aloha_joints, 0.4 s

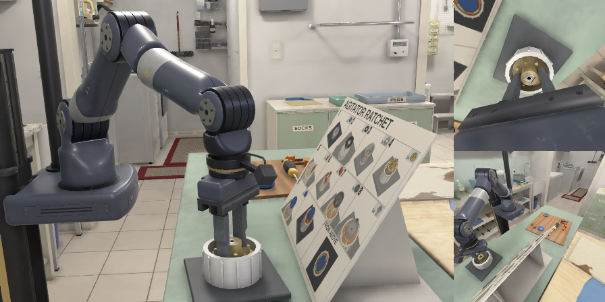R joints 56 61 44 0 75 -19, 413 -513 946, 1 0 -100, -60 -80 -1, 38. Torso joints 528. Base. Camera 377 -1206 1269, 5 97 -23, 100 -6 -3
[0.971, 1.068, 0.762, 0.007, 1.311, -0.327, 0.34, 0.528, 0.000, 0.000, 0.000]

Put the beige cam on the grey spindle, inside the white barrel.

[0.971, 1.047, 0.757, 0.010, 1.333, -0.331, 0.42, 0.528, 0.000, 0.000, 0.000]
